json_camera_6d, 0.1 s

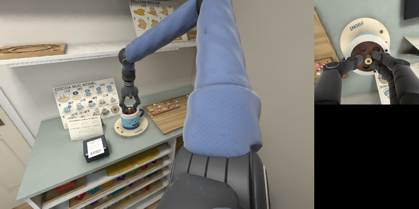R -184 25 916, -8 81 58, -97 6 -23, 22, tips 0 -22 177, 15 23 178, -15 22 178. Base. Head -60 32. Camera 664, 0 -85 -53
{"arm": {"position": [-0.184, 0.025, 0.916], "rotation": [0.217, 0.585, -0.782, -0.972, 0.060, -0.225], "gripper": 0.022, "thumb": [0.000, -0.022, 0.177], "index": [0.015, 0.023, 0.178], "middle": [-0.015, 0.022, 0.178]}, "base": [0.000, 0.000, 0.000], "head": [-1.040, 0.553]}

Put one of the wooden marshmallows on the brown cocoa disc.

{"arm": {"position": [-0.184, 0.015, 0.909], "rotation": [0.217, 0.585, -0.782, -0.972, 0.060, -0.225], "gripper": 0.020, "thumb": [0.000, -0.022, 0.177], "index": [0.015, 0.021, 0.179], "middle": [-0.015, 0.021, 0.179]}, "base": [0.000, 0.000, 0.000], "head": [-1.040, 0.553]}
